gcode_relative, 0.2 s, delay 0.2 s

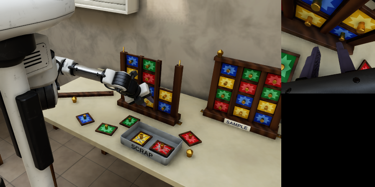R 737 -70 115, 68 -15 -72, 39 -75 53, 31. Base. Camera -96 -553 697, 74 46 -49, 54 -84 2

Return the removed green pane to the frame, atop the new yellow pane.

G91 G1 X-9.5 Y15.9 Z-6.6 A-6.1 B12.9 C8.5 S31.3
